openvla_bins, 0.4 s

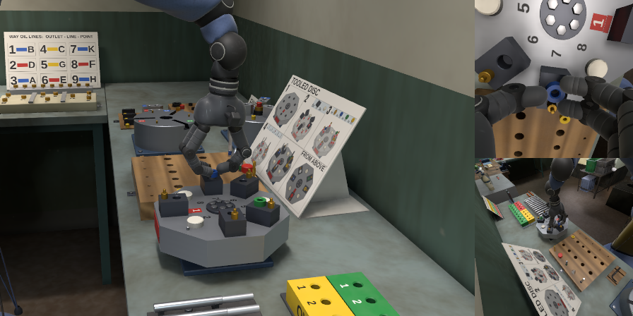R -53 32 1164, -13 94 31, -93 -1 -36, 12, tips 0 -19 158, 15 16 160, -15 16 160. Camera 1356, 3 -94 -33

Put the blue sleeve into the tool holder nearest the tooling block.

128 132 130 128 128 128 0 128 128 128 128 128 128 128 128 128
